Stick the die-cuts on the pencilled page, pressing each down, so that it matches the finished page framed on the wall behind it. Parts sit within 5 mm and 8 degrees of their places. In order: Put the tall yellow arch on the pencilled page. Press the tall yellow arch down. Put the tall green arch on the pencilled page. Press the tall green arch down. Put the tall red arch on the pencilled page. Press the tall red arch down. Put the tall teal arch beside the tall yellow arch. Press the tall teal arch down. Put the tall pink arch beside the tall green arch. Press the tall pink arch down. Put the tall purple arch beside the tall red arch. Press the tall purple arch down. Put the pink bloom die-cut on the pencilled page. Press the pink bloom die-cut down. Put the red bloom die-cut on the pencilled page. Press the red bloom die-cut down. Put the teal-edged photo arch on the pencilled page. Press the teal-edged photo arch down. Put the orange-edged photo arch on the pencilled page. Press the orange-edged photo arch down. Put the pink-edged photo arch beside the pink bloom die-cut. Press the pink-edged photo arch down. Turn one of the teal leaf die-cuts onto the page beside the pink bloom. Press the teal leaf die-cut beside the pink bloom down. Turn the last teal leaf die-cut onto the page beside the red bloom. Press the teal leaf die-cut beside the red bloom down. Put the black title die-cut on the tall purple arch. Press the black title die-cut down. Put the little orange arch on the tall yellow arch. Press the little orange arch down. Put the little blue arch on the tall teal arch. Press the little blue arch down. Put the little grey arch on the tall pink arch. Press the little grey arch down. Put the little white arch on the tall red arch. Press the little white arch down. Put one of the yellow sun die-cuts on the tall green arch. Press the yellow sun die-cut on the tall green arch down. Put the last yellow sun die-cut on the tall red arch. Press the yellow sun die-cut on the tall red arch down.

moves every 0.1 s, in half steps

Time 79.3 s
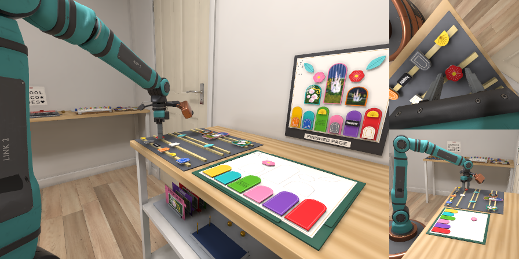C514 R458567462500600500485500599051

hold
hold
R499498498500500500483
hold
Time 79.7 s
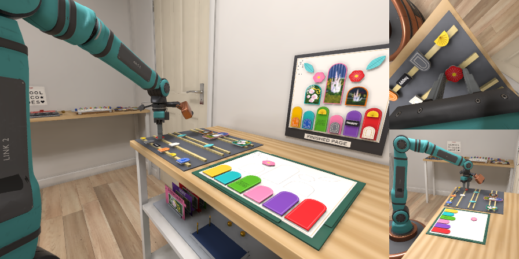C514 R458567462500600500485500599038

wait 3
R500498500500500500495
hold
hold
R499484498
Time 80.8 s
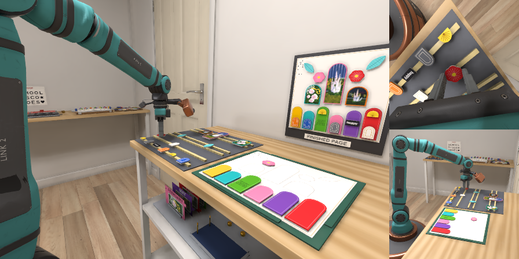C514 R460564460500600500485500599038

R593482425
R606484415
R610484411
R612486410
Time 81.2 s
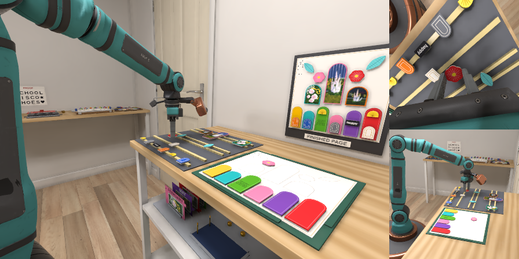C514 R477561447499600500485500599038

R612488410
R613490411
R613492411
R613494411499502498500
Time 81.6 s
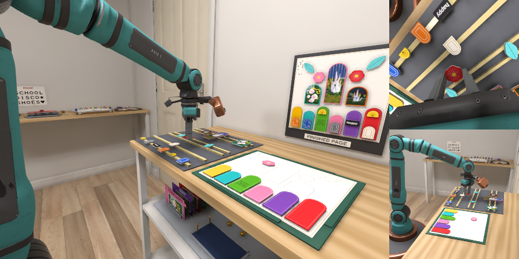C514 R495560433499600500485500599038

R610494411
R610496411
R610496411
R613496411
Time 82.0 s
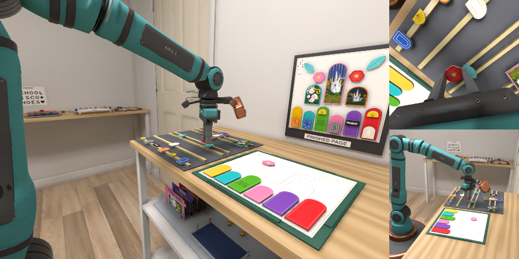C514 R514559419499600500486500599038

R613498411
R612500410
R610502411
R610502411
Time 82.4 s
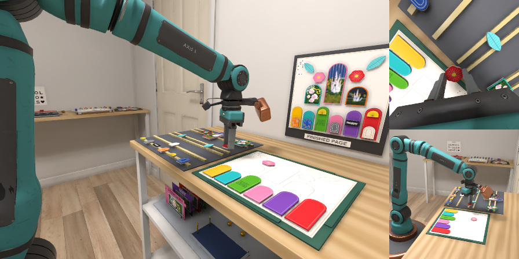C514 R532559404499600500486499599038

R611502412
R613504411
R610506411
R610508411
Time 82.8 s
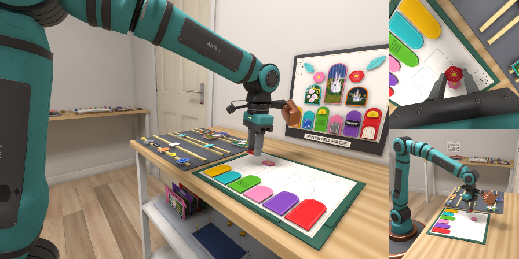C514 R548560392499600500486500599038

R610508411
R611510412
R608512414
R595512424
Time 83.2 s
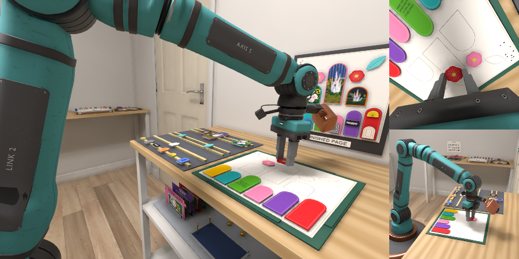C514 R569562376499600500486500599038

R575510438
R546506460
R521502481
hold
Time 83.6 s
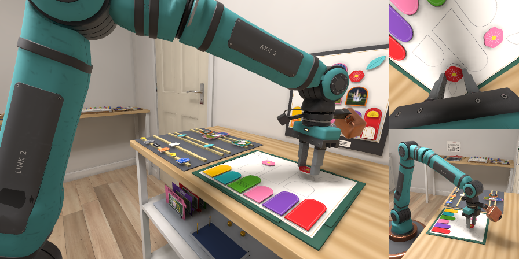C514 R579564368500600500486500599038

hold
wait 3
R496496500
hold
hold
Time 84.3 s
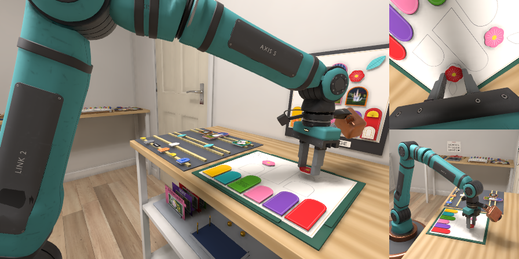C514 R579564368500600500486500599038

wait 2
R499508498
R499520498
R499526498
R499524498
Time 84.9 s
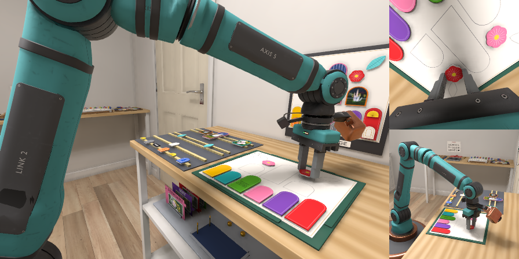C514 R579567368500600500486500599038

hold
R499504498502500499510
R499498498502500499507
hold
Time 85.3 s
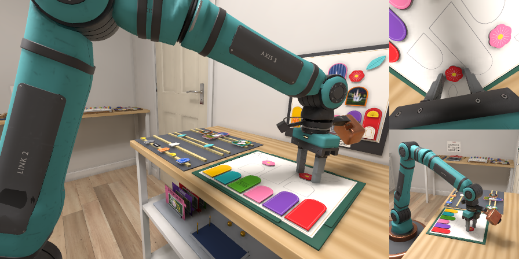C514 R579569368500600500486500599046

hold
R498496501
R497488499
R497480499
R497478499
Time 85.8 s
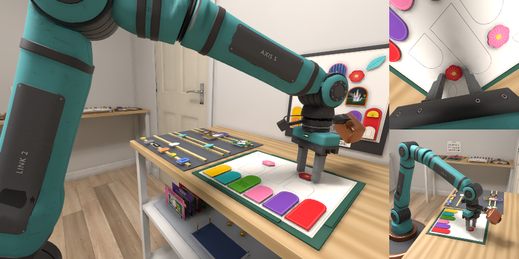C514 R579567368500600500486500599045

R497484499500500500460
R497492499500500500460
R497498499500500500465
R497502499
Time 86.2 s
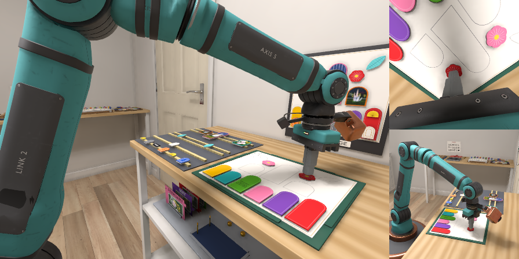C514 R579566368500600500486500599000

R497506499
R497510499
R499512498
hold
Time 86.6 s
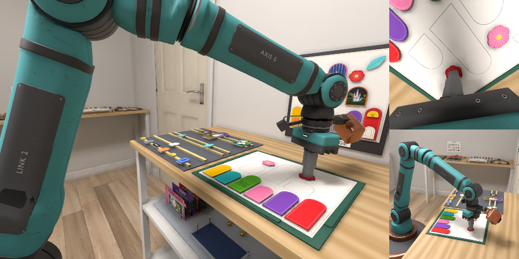C514 R579568368500600500486500599000

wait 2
R499488498
R497474502500498500500
R488466523500492500500
R479464551500486500540
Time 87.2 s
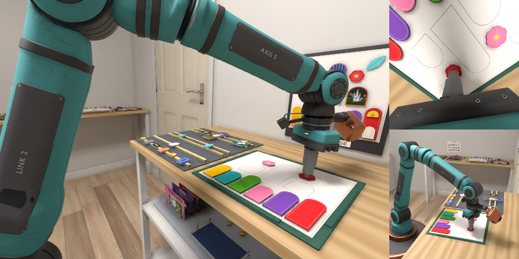C514 R579566368500600500486500599000

R468470584500480500540
R462472605500478500540
R456474620500478500540
R455478626500478500500
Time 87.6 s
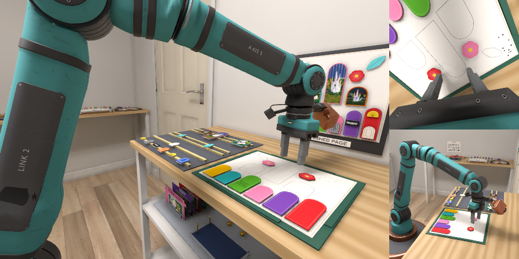C514 R573561384500600500474500596068

R453482627500478500500
R453486627502478499500
R453488627502478499500
R453490627503478501500
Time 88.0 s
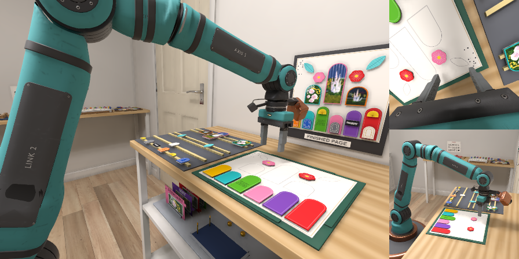C514 R567559402500600500463501593069

R455494626501476502500
R455498626501476502500
R455502626502478499500
R453506622502478499500
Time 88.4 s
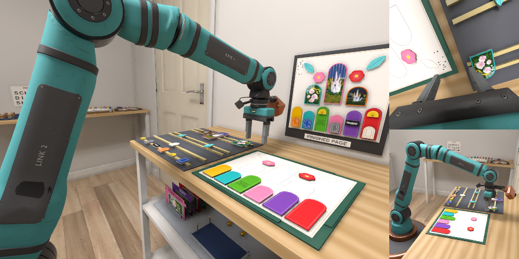C514 R560559423500600500451500587069

R460508606502478499500
R467508586501478502500
R480506553
hold
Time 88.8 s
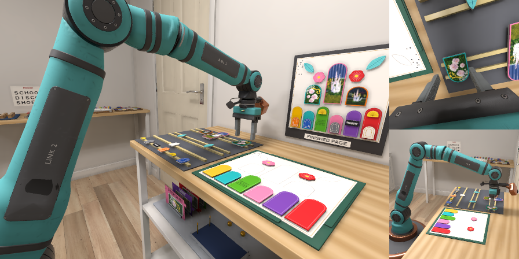C514 R553561441500600500440500580069

R495500507502498499500
hold
hold
hold
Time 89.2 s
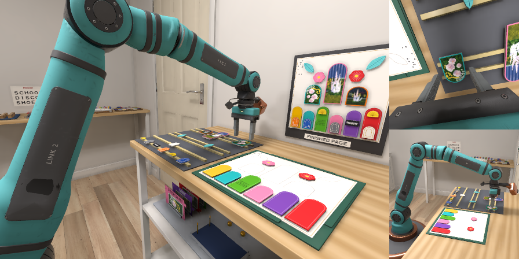C514 R553561442500600500439500579069

R497514499
R496530498
R496536498
R496530498
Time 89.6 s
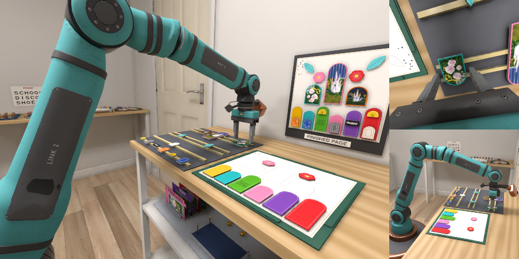C514 R553564442500600500439500579069

hold
R497506499
hold
R499498498500500500484
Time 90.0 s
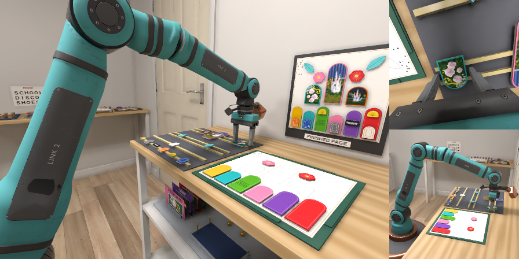C514 R553567442500600500439500579069

hold
R499496498
hold
hold
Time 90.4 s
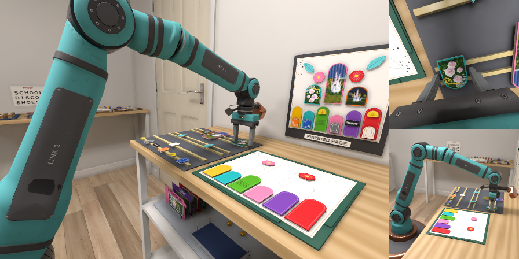C514 R553567442500600500439500579069

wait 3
R497496499500500500494
hold
hold
R497484499
R497472495
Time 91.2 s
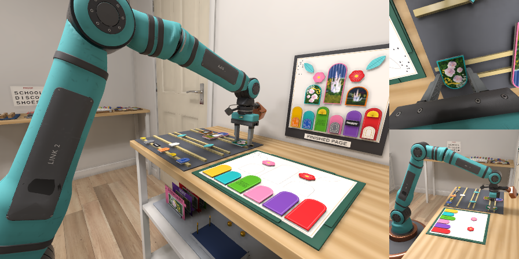C514 R553567442500600500439500579057

R495464471
R492464442
R489468405
R484470380
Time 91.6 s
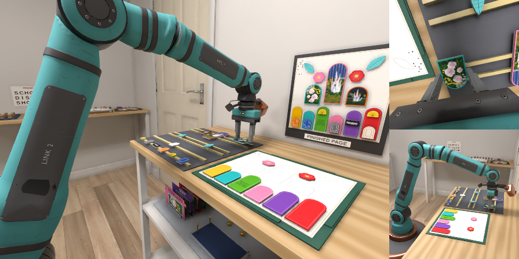C514 R552562435500600500439500579057

R482476365
R480484359
R480494359
R480500359
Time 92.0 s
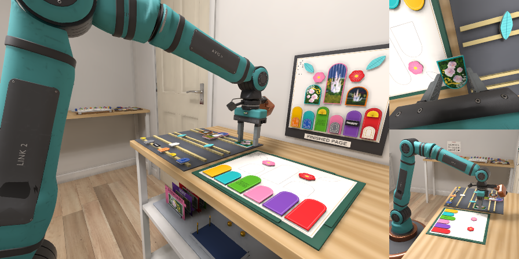C514 R549559413500600501439499579057

R480508359
R481514360
R483520378
R485522402
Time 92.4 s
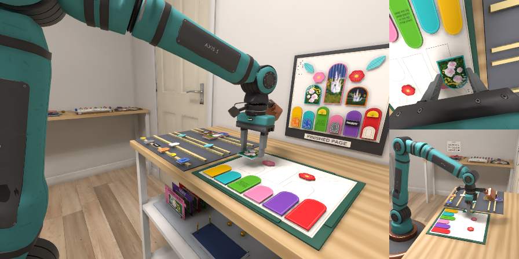C514 R546562391500600501439499579057

R490516439
hold
hold
hold
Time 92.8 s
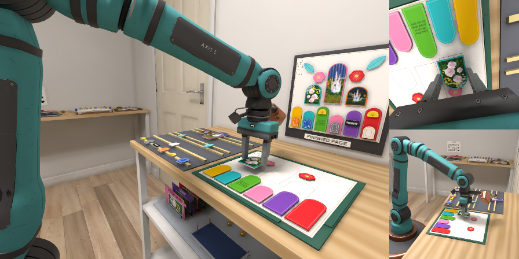C514 R545564383500600500439500579057

hold
R499510498
R499520498
R499528498
R499524498
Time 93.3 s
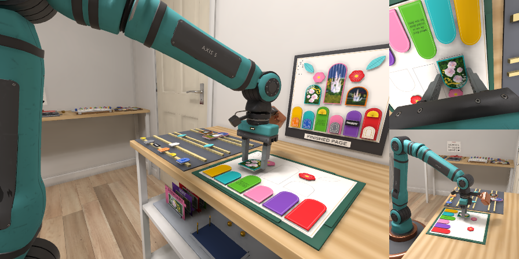C514 R546566383500600500439500579057

hold
R497504499500502500510
R497498499500502500507
hold
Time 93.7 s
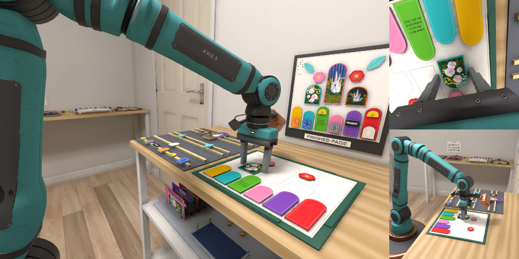C514 R546569383500600500440500580066

hold
R499496498
R499488498
R499480498
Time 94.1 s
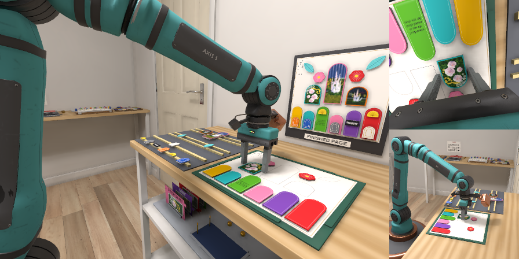C514 R546568383500600500440500580064

R497480499
R497484499500500500468
R497494499
hold
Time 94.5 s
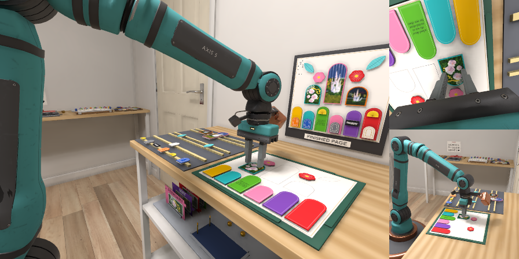C514 R546566383500600500440500580032

R499504498
R499508498
R497510499
R497510499
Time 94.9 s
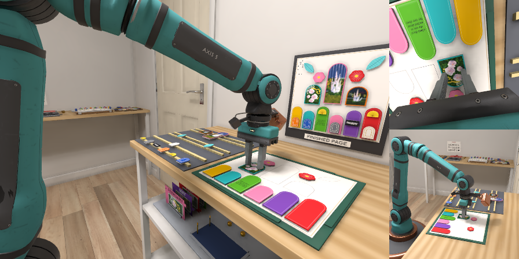C514 R546568383500600500440500580032

R497506499
hold
hold
R499488498
R498476504
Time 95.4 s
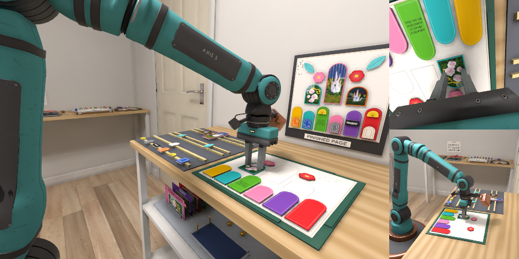C514 R546568383500600500440500580032

R490468527
R480468558500498500538
R471472593
R465476620
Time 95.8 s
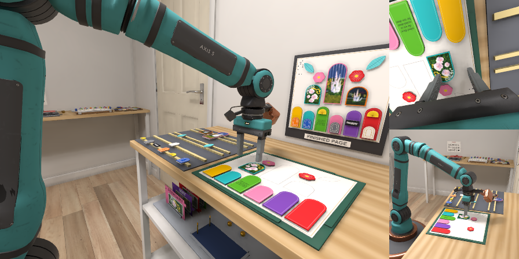C514 R543563393500600500439500579070

R460478634
R459480640502500499500
R458482642
R458482642
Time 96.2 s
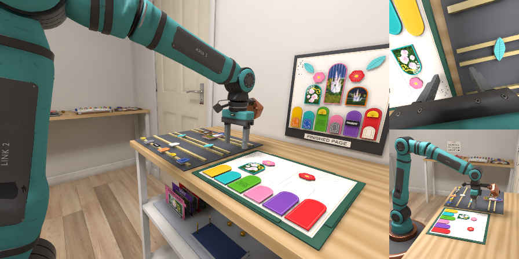C514 R537560415500600500439500579070

R458486642
R458488642
R458490642
R458492642
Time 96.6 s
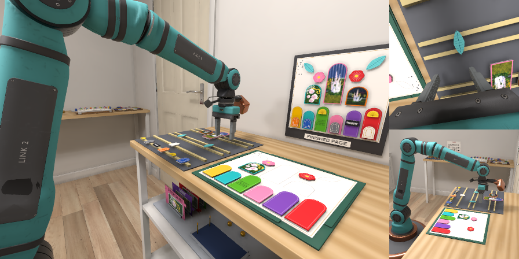C514 R530559439500600500439500579070

R460494641
R459498640
R457500641
R458502642
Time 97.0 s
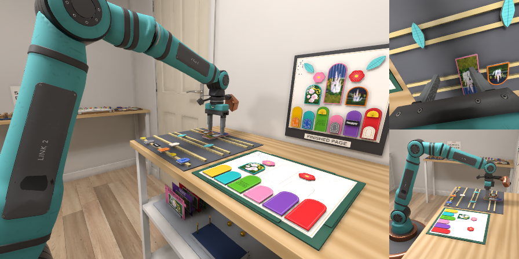C514 R524559459500600500439500579070

R458502642
R460506639
R464508621
R470508596
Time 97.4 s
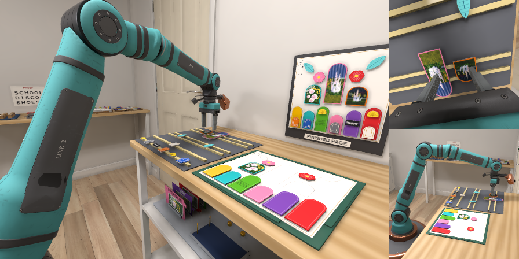C514 R518560482500600500439500579070

R481504559
R489502529
hold
hold
hold
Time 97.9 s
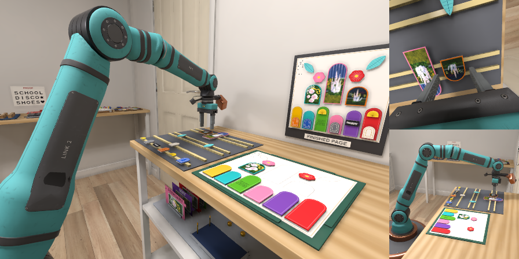C514 R516561490500600500439500579070

R497514499
R497530499
R497536499
R497530499
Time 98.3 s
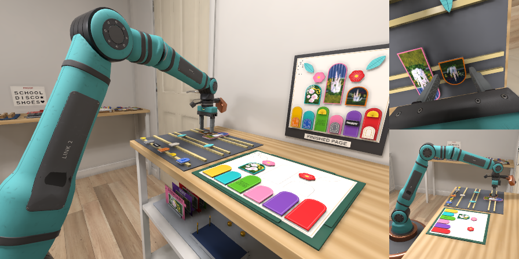C514 R516566490500600500439500579070

R499516498
hold
hold
hold
R496496498500500500483
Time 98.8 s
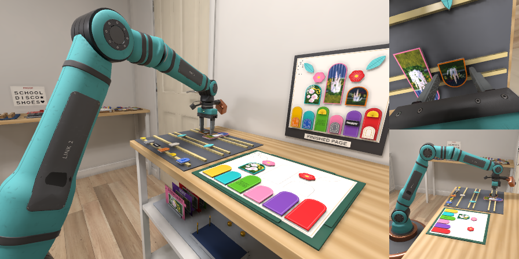C514 R516567490500600500439500579070

hold
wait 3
R497498499500500500495
hold
hold
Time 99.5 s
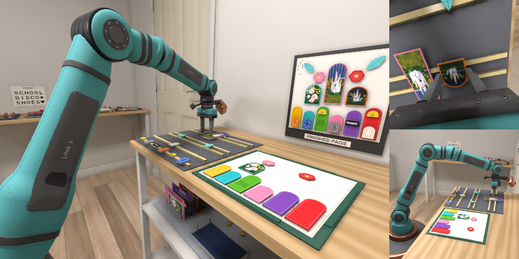C514 R516567490500600500439500579057

R499484498
R501472495
R510466473
R519472445
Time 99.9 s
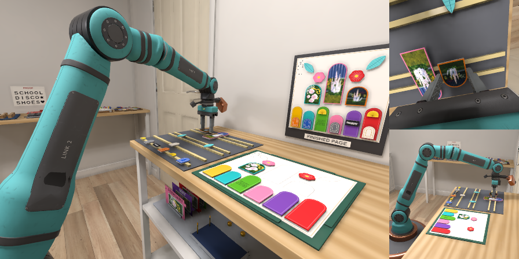C514 R517564488500600500439500579057

R533478409
R539480385
R547480369
R548484363
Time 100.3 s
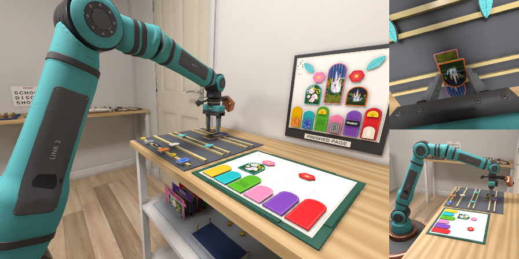C514 R523561470500600501439499579057

R548486363
R548488363
R548488363
R548490363
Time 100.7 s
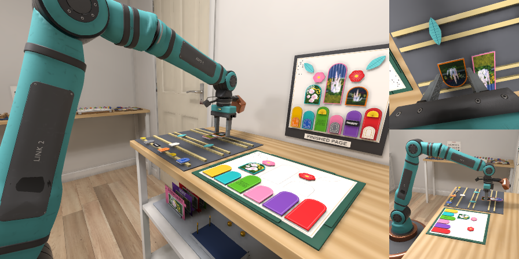C514 R532560448500600501439499579057

R550492362
R550494362
R550494362
R548494363
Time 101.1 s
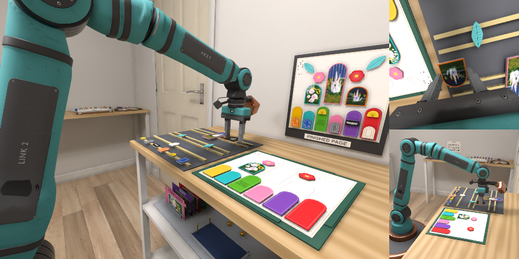C514 R540559425500600501439499579057

R548498363
R548500363
R549500365
R549502365
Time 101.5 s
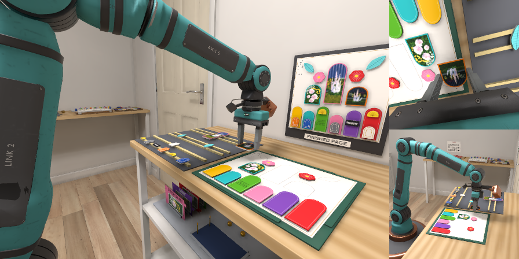C514 R548559403500600501439499579057

R548504363
R550504362
R550506362
R550508362
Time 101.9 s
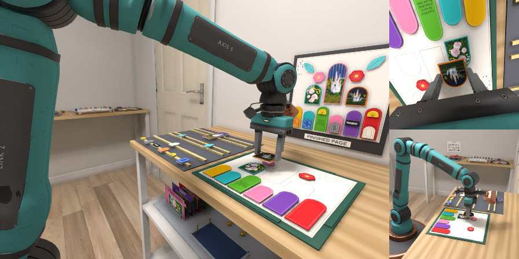C514 R557561381500600501439499579057

R548510363
R547512366
R541512384
R534512406
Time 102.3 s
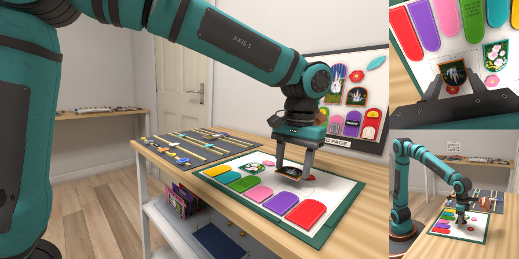C514 R564563360500600501439499579057

R520508442
R508502470
R501498490
hold
hold
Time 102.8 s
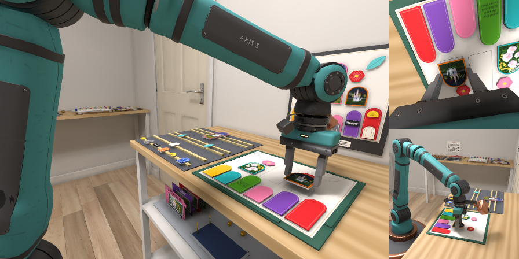C514 R566564355500600500439500579057

R500510500
R500520500500502500500
R500526500
R497524499
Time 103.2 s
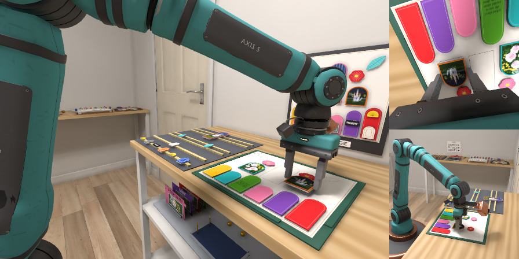C514 R567566355500600500439500580057

R497514499
R497506499500500500510
R499500498500500500507
hold
